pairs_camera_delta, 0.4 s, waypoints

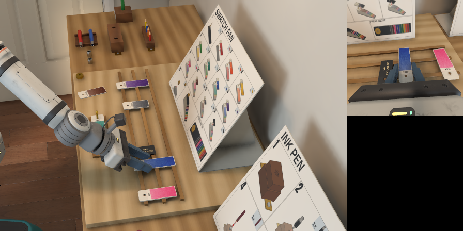R -74 122 1421, 76 41 50, 18 61 -77, 36. Camera 1003, 0 -79 -61

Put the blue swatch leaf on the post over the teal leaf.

position x=+0 y=-6 z=-5 rotation rx=+0.1 ry=+0.1 rz=-0.8 grip=-11
